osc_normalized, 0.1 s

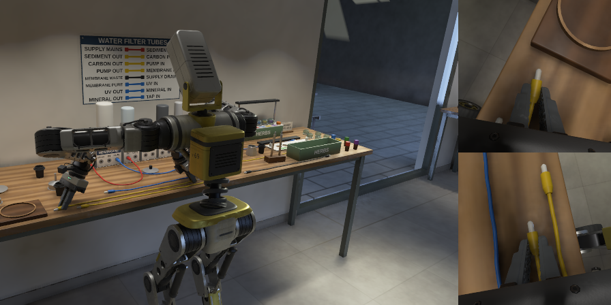R 290 -131 15, 1 -50 -87, -100 -3 0, 13. L 289 445 15, -12 49 -87, 97 23 0, 13. Base. Camera -1175 801 727, 75 -58 -31, -59 -80 7

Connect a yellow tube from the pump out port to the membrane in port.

[0.003, 0.004, 0.044, 0.000, 0.000, 0.000, 1.00, 0.002, -0.009, 0.044, 0.000, 0.000, 0.000, 0.99, 0.000, 0.000, 0.000]
